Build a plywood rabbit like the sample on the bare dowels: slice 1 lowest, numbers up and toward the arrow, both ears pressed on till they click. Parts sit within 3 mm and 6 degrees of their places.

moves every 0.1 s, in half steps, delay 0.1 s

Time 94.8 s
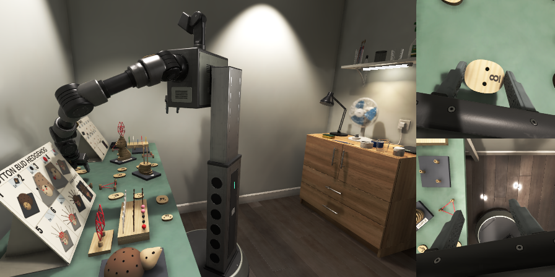C512 R433542658487597522585500552072e468443687 L335606522492581558599501513060e378510451

L595440520501536498500
L597444519501538498500
L597446519501538498500e500462482
L600448518498538499500
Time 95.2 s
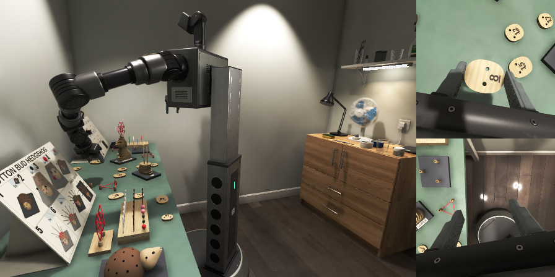C512 R433542658487597522585500552072e468442687 L355593526507581559599501488060e380502443

L600448518498538499500
L602450518500538497500
L600450518501536498500
L600452518501534498500
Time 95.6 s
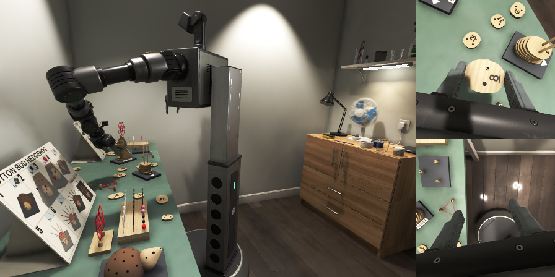C512 R433542658487597522585500552072e468442687 L376583529522581555592501462060e380496440

L601454520500532500500
L598458520498530499500
L581470519500522497500
L558482515500516497500
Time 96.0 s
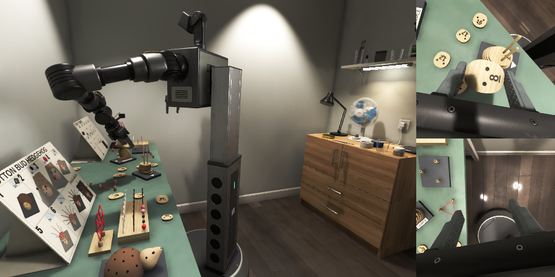C512 R433542658487597522585500552072e468442687 L396573533533581548582501443060e378494441

L532492509
hold
L501500498
hold
